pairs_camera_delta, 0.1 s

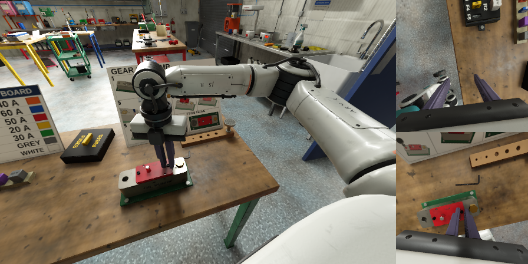R -94 96 457, 0 77 64, 100 5 -7, 14. L -409 216 262, 0 76 65, -30 -62 73, 74. Base. Camera 455, 0 -76 -65

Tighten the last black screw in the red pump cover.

R: position x=+0 y=+0 z=+0 rotation rx=+0.0 ry=-20.8 rz=-17.3 | L: position x=+0 y=+0 z=+0 rotation rx=-0.1 ry=+0.1 rz=+0.0 | base forward=+0 left=+0 turn_left=+0.0
